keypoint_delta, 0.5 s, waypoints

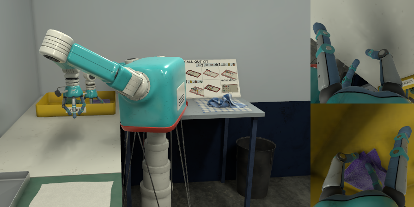R -398 549 1913, -1 100 5, -12 -5 99, 25, tips 0 -19 123, 92 0 112, 0 19 123, -95 0 110. L -364 413 1370, 1 100 0, -97 1 -24, 24, tips 0 19 123, 92 0 112, 0 -19 123, -95 0 109. Base. Camera 573, 0 26 97, 100 0 0

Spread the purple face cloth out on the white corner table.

R500506501501500499501500499t500500500i504500496m500501500r499500500 L500500500504500501495500499t500500500i504500496m500500500r499500499
